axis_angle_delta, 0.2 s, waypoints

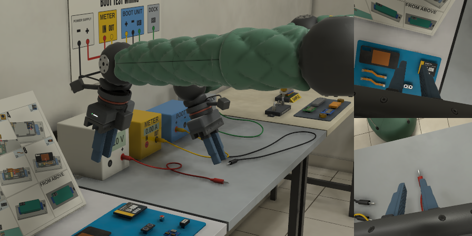R 774 -61 826, -41 11 -90, 27 96 -1, 26. L 988 257 928, 25 -8 -97, -30 -95 0, 26. Base. Camera 587 1404 1349, 19 -94 -27, -98 -20 1

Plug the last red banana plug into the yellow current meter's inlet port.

right position: 0.1 1.6 -1.0; rotation: 0.23 -0.14 -0.96 1.5
left position: 0.0 -0.1 0.0; rotation: 0.81 -0.32 0.48 0.1
base: 0.0 0.0 0.0
